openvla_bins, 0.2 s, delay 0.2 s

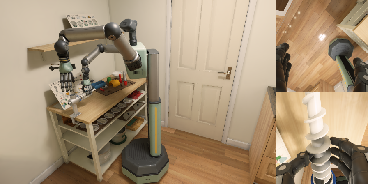R -525 12 1755, -3 96 27, 87 16 -46, 33, tips 0 -25 145, 23 23 146, 0 25 147, -23 22 146. L -431 -48 1092, 5 90 42, -9 -42 90, 126, tips 0 76 145, 23 -74 147, 0 -74 147, -23 -74 147. Base. Camera 886, -5 -91 -42

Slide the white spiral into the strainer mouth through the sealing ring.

126 129 125 128 128 128 36 128 128 128 128 128 128 128 128 128 128 128 128 128 128 128 128 128 128 255 128 128 128 128 128 128 128 128 128 128 128 128 128 128 128
